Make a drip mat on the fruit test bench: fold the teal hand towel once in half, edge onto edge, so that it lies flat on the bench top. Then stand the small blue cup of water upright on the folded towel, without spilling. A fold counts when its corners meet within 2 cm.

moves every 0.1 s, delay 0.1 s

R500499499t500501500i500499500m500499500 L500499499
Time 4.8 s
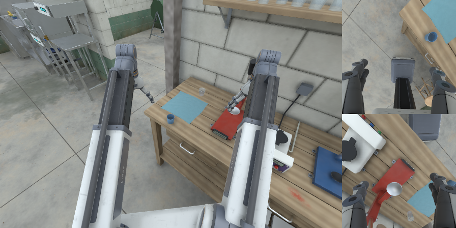C546 R591627379501600500400501491126t500425646i512574647m488574647e581574358 L458623385500600499600500509126t500575645i512426647m488426647e457571361

R493499494500499500500t500509500i500491500m500491500
R483501487501497500500t500512500i500488500m500488500
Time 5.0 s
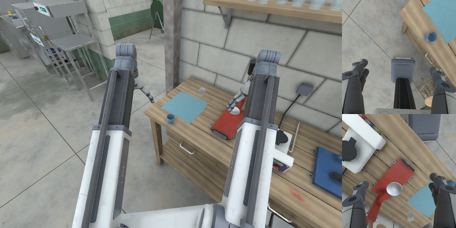C546 R590627379501600500400501490126t500428646i512571647m488571647e580574357 L458623385500600499600500509126t500575645i512426647m488426647e457571362

R469503485501495500500t500511500i500489500m500489500
R457504488501493500500t500508499i500490499m500490499
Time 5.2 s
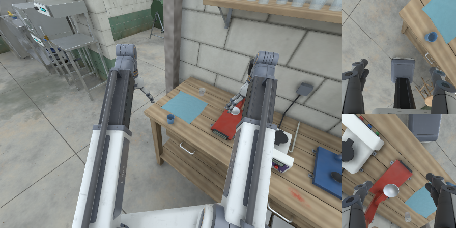C546 R586627376501600500401501488111t500435646i512563647m488563647e578575355 L458623385500600499600500509126t500575645i512426647m488426647e457571362

R450506496501491499500t500507500i500489500m500489500
R448507503501491499500t500506500i500490500m500490500
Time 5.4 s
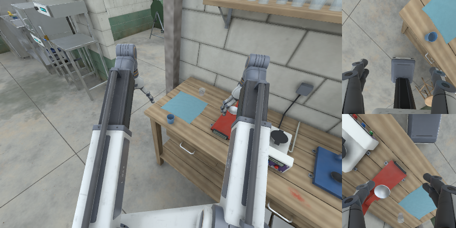C546 R573629375502600501402502481098t500441646i512556647m488556647e566577351 L458623385500600499600500509126t500575645i512426647m488426647e457571362

R449507510500491500500t500506500i500495500m500495500
R451507514500491501500t500507500i500496500m500496500
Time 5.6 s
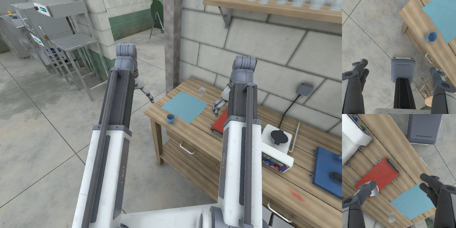C547 R568630377502600502403503475091t500443646i512552647m488552647e564577353 L461623386500600499600500510126t500575645i512426647m488426647e460570363

R452507518501491501500t500500501i500497500m500497500
R452507520501491500500t500511501i500487500m500487500
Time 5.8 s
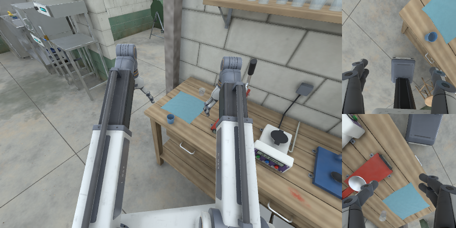C546 R552633381502600502405502468085t500447646i512550647m488550647e549580356 L458623385500600499600500509126t500575645i512426647m488426647e457571362

R453507521500491500500t500502500i500499500m500499500
R454507522500491501500t500507499i500496500m500496500
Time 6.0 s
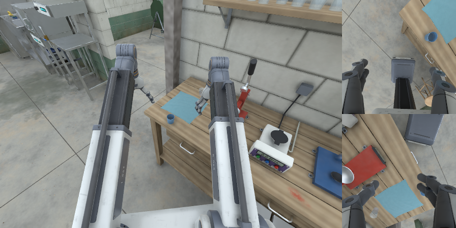C546 R545634384502600502407503463077t500450647i512544647m488544647e545580358 L458623385500600499600500509126t500575645i512426647m488426647e457571362

R455507524500491501500t500498499i500506500m500506500
R455507525500491500500
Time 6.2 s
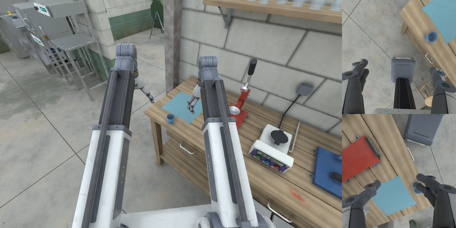C546 R535636389501600502410502457075t500452646i512545647m488545647e537581363 L458623385500600499600500509126t500575645i512426647m488426647e457571362

R455508525500491500500
R456508525500491501500
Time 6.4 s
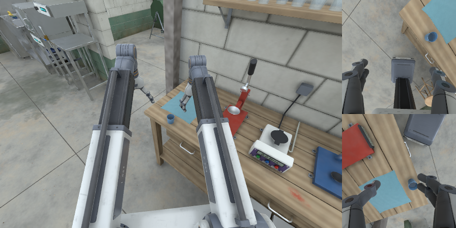C546 R526638395502600502413502451080t500451646i512548647m488548647e529583368 L458623385500600499600500509126t500575645i512426647m488426647e457571362

R457508526500491501500
R457509526499491501500
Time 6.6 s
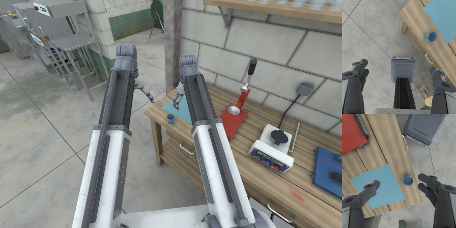C547 R517640403501600501418502443082t500450646i512549647m488549647e520584378 L461623386500600499600500510126t500575645i512426647m488426647e460570362

R462508522499491501500
R469507517500492501500
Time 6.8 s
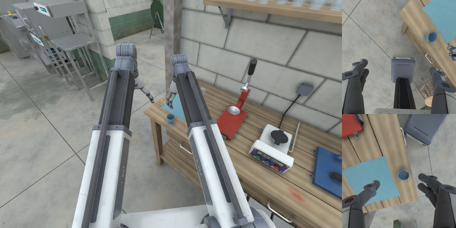C546 R507642406501600500420501440082t500450646i512549647m488549647e513586380 L458623385500600499600500509126t500575645i512426647m488426647e457571362

R481505509500495501500
R492501503
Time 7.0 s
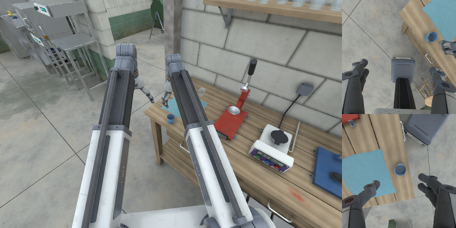C546 R501644409501600500424500436082t500450646i512549647m488549647e508587385 L458623385500600499600500509126t500575645i512426647m488426647e457571361

hold
hold
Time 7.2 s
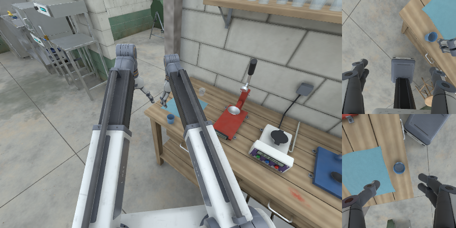C546 R500644410500600500424500435082t500450646i512549647m488549647e506588386 L458623385500600499600500509126t500575645i512426647m488426647e457571361

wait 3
R501497498
hold
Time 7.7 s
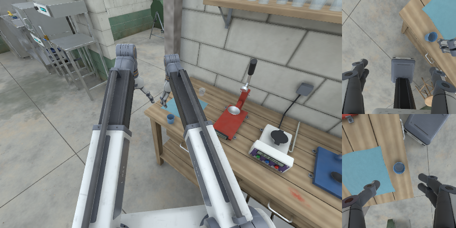C546 R500644410500600500424500435082t500450646i512549647m488549647e506587386 L458623385500600499600500509126t500575645i512426647m488426647e457571362

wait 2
R500500499 L500500499
R500506499e500508499 L500506499e500507500
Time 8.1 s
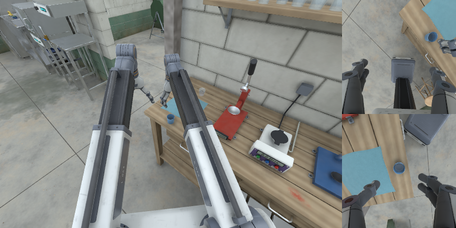C546 R501644410500600500424500435082t500450646i512549647m488549647e506587386 L458623385500600499600500509126t500575645i512426647m488426647e457571362

R500514498e500516499 L500514498e500516500
R500521498e500523499 L500521498e500523499
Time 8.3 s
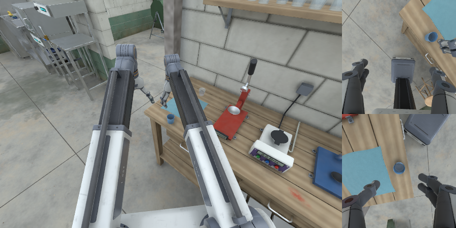C547 R503644411500600500424500435082t500450646i512549647m488549647e509588387 L461624386500600499600500510126t500575645i512426647m488426647e460572363

R500525499e500526499 L500525499e500526499
R500528499e500529500 L500528499e500528500
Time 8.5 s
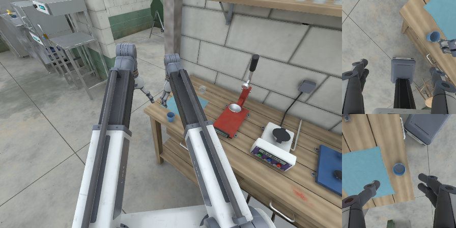C547 R500644406500600500423500436082t500450646i512549647m488549647e506588383 L457624382500600499600500509126t500575645i512426647m488426647e456571359

R501525499e500525500 L500525499e499526499
R501521499e500523500 L500521499e500523500
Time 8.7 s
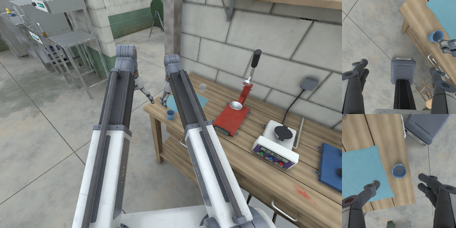C545 R503643411500600500424500435082t500450646i512549647m488549647e509587387 L460623386500600499599500510126t500575645i512426647m488426647e460570363

R500521499e500522500 L500521499e500522500
R500518499e500520500 L500518499e500520500
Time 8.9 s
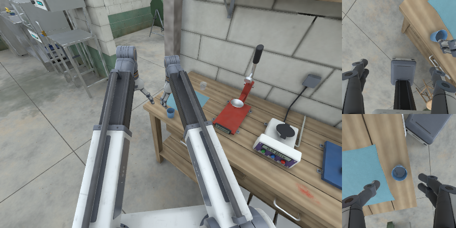C546 R500642410500600500424500436082t500450646i512549647m488549647e506585386 L458621385500600499600500509126t500575645i512426647m488426647e457569362

R500512499e500515500 L500513499e500515500
R500505499
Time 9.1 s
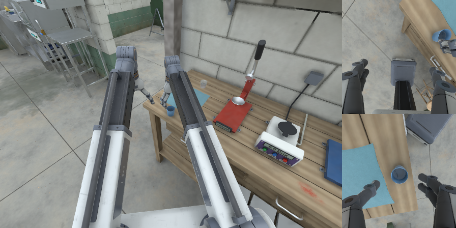C546 R502645410500600500424500435082t500450646i512549647m488549647e508588387 L460624386500600499600500510126t500575645i512426647m488426647e459572362

hold
hold
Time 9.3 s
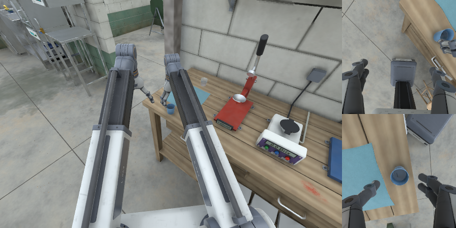C547 R501640409500600500424500435082t500450646i512549647m488549647e507584385 L458620384500600499600500510126t500575645i512426647m488426647e457567361

hold
hold
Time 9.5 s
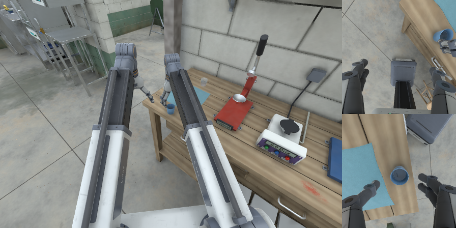C546 R496639409500600500424500435082t500450646i512549647m488549647e502583385 L454619384500600499599500510126t500575645i512426647m488426647e453566361

R500512498t500505500i500497500m500497500
R500524498t500506500i500496500m500496500
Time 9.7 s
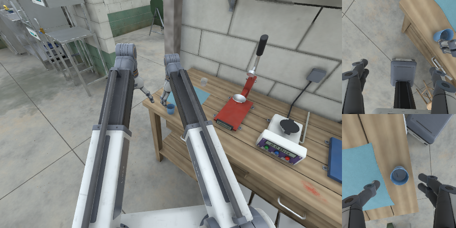C546 R496639409500600500424500435082t500450646i512549647m488549647e502583385 L454619384500600499599500510126t500575645i512426647m488426647e453566361

R499530499i500496500m500496500
R499527499t500502500i500496500m500496500
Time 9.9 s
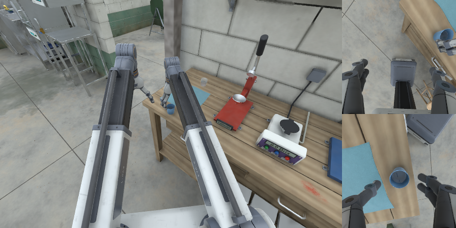C546 R496646409500600500424500435075t500454646i512547647m488547647e502590385 L454619384500600499599500510126t500575645i512426647m488426647e453566361

R500521499i500496500m500496500
R501512499t500501500i500495500m500495500
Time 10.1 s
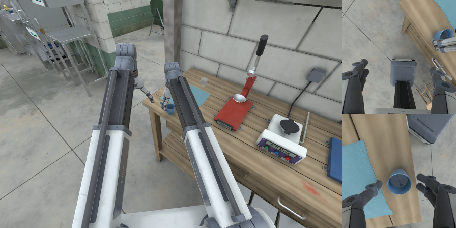C546 R496651409500600500424500435073t500455646i512545647m488545647e502593385 L454619384500600499599500510126t500575645i512426647m488426647e453566361

R501505499t500503500i500495500m500495500
Rt500504500i500495500m500495500
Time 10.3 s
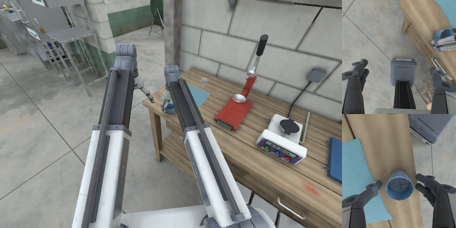C546 R496654409500600500424500435070t500455646i512543647m488543647e502595385 L454619384500600499599500510126t500575645i512426647m488426647e453566360

R500499499t500504500i500495500m500495500
Rt500505500i500495500m500495500
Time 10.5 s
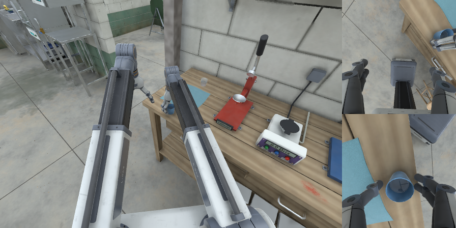C546 R496655409500600500424500435065t500458646i512540647m488540647e503596385 L454619384500600499599500510126t500575645i512426647m488426647e453566361

Rt500505500i500495500m500495500
Rt500505500i500495500m500495500
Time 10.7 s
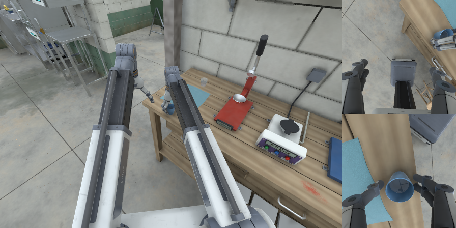C546 R496655409500600500424500435060t500460646i512537647m488537647e502596384 L454619384500600499599500510126t500575645i512426647m488426647e453567361

Rt500505500i500495500m500495500
Rt500505500i500494500m500494500
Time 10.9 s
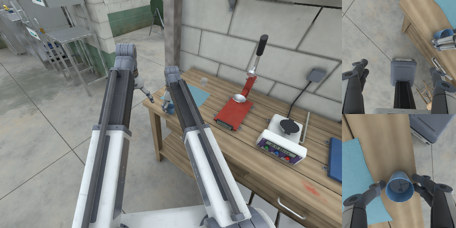C546 R496655409500600500424500435053t500464646i512534647m488534647e502596384 L454619384500600499599500510126t500575645i512426647m488426647e453567361

Rt500505500i500494500m500494500
Rt500505500i500494500m500494500
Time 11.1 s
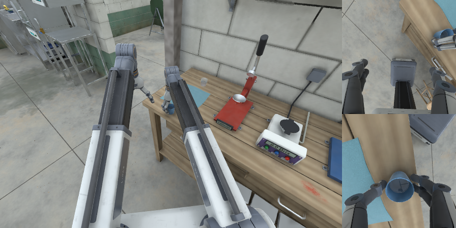C546 R496655409500600500424500435048t500466646i512531647m488531647e502596384 L454619384500600499599500510126t500575645i512426647m488426647e453567361

Rt500506500i500494500m500498500
R500498499t500500499i500494500m500499500
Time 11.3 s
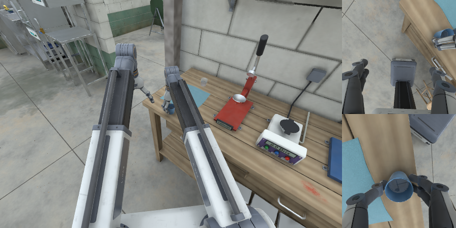C546 R496655409500600500424500435043t500468646i512528647m488529647e502596384 L454619384500600499599500510126t500575645i512426647m488426647e453567361

R501494498t500503499i500498499m500497499
R503489497t500506498i500496498m500494498
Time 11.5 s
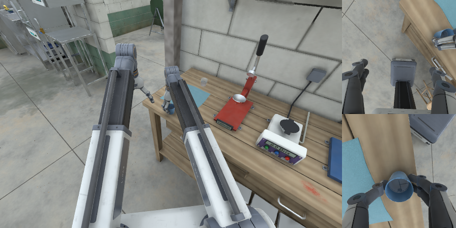C546 R496654409500600500424500435042t500469646i512526647m488529647e502596385 L454619384500600499599500510126t500575645i512426647m488426647e453567361

R510484493t500511498i500495498m500492498
R517482488i500494498m500492498 L502499499501501500500
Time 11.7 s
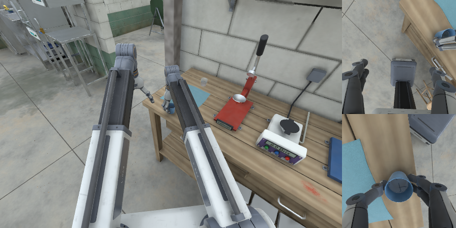C547 R501654408500600500424500435042t500468646i512526647m488528647e507595384 L458620384500600499600500510126t500575645i512426647m488426647e457568361

R525483483 L508502504503504499500
R531486479 L515505511506507499500
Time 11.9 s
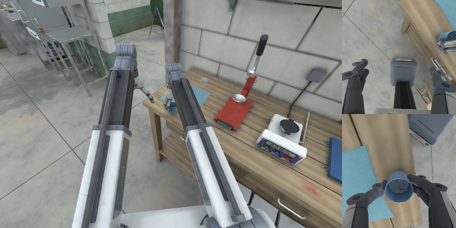C546 R501648405500600500424500435040t500469645i512526646m488528647e508590380 L455619384500600500600500509126t500575645i512426647m488426647e454567360

R534491477i500494499 L524509520509511498500
R536494477 L532512526511514497500
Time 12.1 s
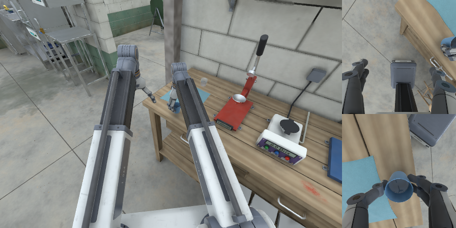C546 R508646401500600500424500435040t500469645i512526646m488528647e515589375 L458621387501600505600499503126t500575645i512426647m488426647e457569361

R536497477 L536514530512516497500
R535500476 L537515531512516497500
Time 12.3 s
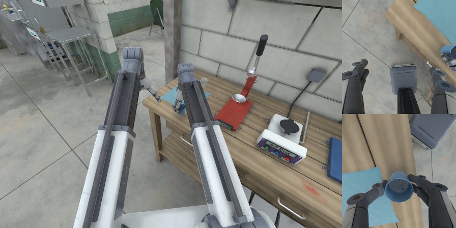C546 R516645396500600500424500435040t500470645i512526647m488528647e521589371 L466624394504599513600497491126t500575645i512426647m488426647e462572363

R534504477 L538515532512515497500
R534507478 L538515532513515497500
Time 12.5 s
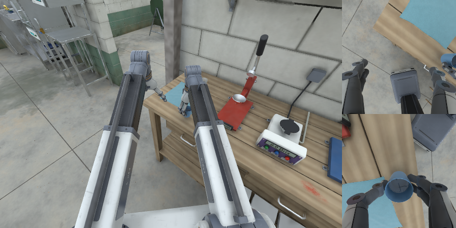C547 R527647391500600500424500435040t500470645i512526647m488528647e531591366 L478629401508598520598496479126t500575645i512426647m488426647e471577365

R530511480 L539516532513516497500
R524513483 L539517532513516496500
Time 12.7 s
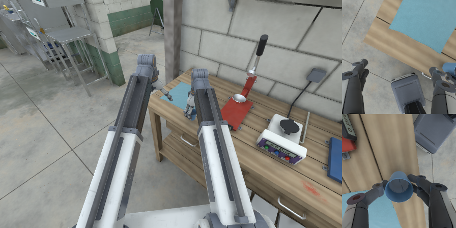C547 R533648388500600500424500435040t500470645i512526647m488528647e534592363 L484631406511596526596496471126t500575645i512426647m488426647e473579367

R516513489 L537517533512515496500
R510512493 L536517532512515497500
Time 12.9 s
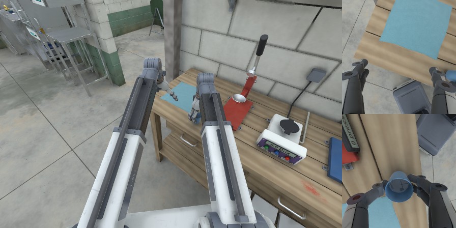C547 R539652384500600500424500435040t500470645i512526647m488528647e540596359 L494636415519592534590497457126t500575645i512426647m488426647e479586371

R505509496 L536518531513515497500
R502506498 L534518529513515497500
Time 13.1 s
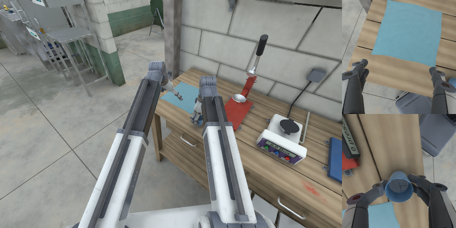C547 R541654383500600500424500435040t500470645i512526647m488528647e540597358 L500639421523590537587499450126t500575645i512426647m488426647e481588373

R500502499 L526516523510513497500
L518512516508510498500
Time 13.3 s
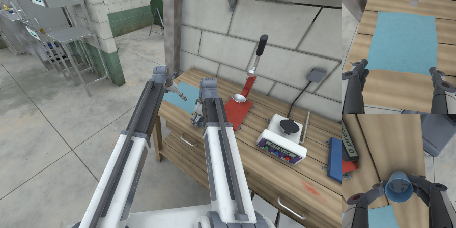C547 R541656383500600500424500435040t500470645i512526647m488528647e541598358 L508643427529586542580502441126t500575645i512426647m488426647e484594377

L509506508
L503501502502502499500
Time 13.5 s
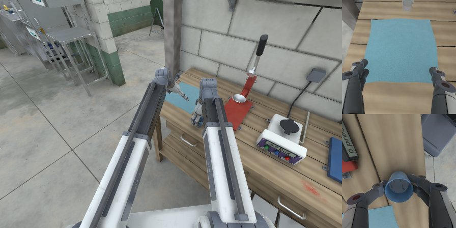C547 R541656383500600500424500435040t500470645i512526647m488528647e541598358 L512646431534583545576504435126t500575645i512426647m488426647e485598379

hold
hold
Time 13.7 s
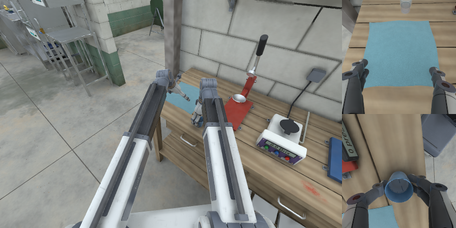C547 R541656383500600500424500435040t500470645i512526647m488528647e541598358 L513646432535582545575505434126t500575645i512426647m488426647e486599380

hold
hold
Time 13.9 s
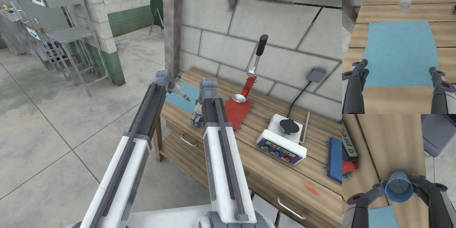C547 R541656383500600500424500435040t500470645i512526647m488528647e541598358 L513647432535582545574505433126t500575645i512426647m488426647e485599380

L499498499
L499497498
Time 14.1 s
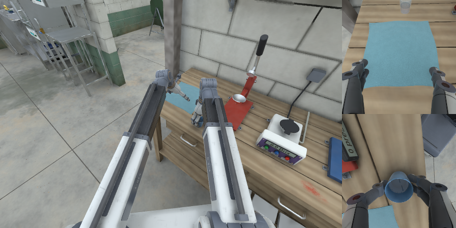C547 R541656383500600500424500435040t500470645i512526647m488528647e541598358 L513647432535582545575505434126t500575645i512426647m488426647e485599380

hold
hold
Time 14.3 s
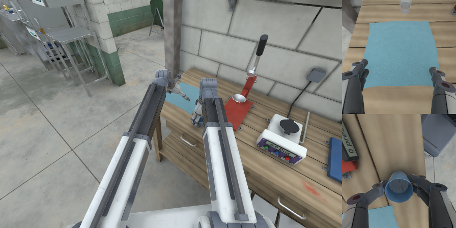C547 R541656383500600500424500435040t500470645i512526647m488528647e541598358 L513646432535582545575505434126t500575645i512426647m488426647e485598379

hold
Rt500505499i500497499m500496499
Rt500499500i500499500m500499500
Rt500498500i500502500m500501500
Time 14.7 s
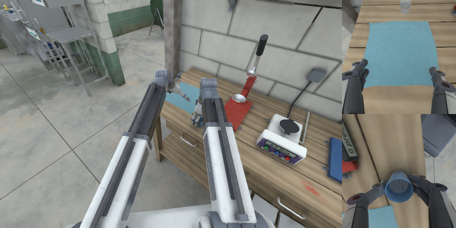C547 R541656383500600500424500435040t500469645i512526647m488528647e541598358 L513646431535582545575505434126t500575645i512426647m488426647e485598379

Rt500497500i500503500m500503500
Rt500497500i500504500m500504500
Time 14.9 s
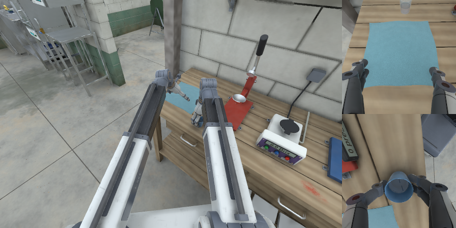C547 R541656383500600500424500435042t500468646i512526647m488529647e541598358 L513646431535582545575505434126t500575645i512426647m488426647e485598379

Rt500493500i500510500m500508500
Rt500485500i500517500m500515500
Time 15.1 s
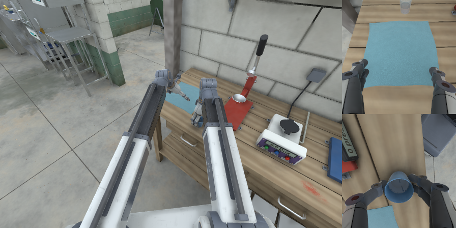C547 R541656383500600500424500435046t500466646i512528647m488531647e541598358 L513646431535582545575505434126t500575645i512426647m488426647e485598379

Rt500480500i500522500m500521500
Rt500485500i500517500
